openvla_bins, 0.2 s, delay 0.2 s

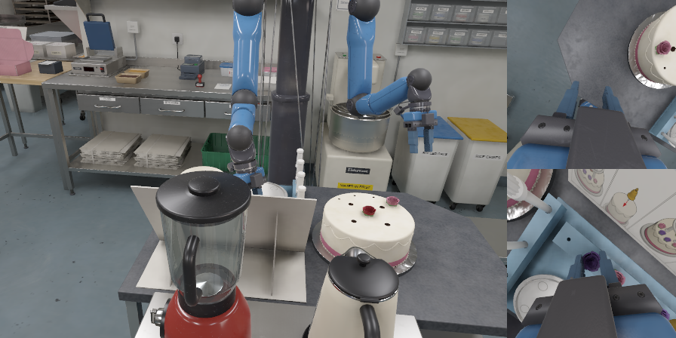R 6 124 1161, 21 96 20, -71 29 -64, 30. L 551 -66 1267, 8 99 11, -96 11 -27, 46. Base. Camera 696, 3 -90 -44

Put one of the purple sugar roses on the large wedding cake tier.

136 99 115 128 128 128 54 128 128 128 128 128 128 126 128 128 128
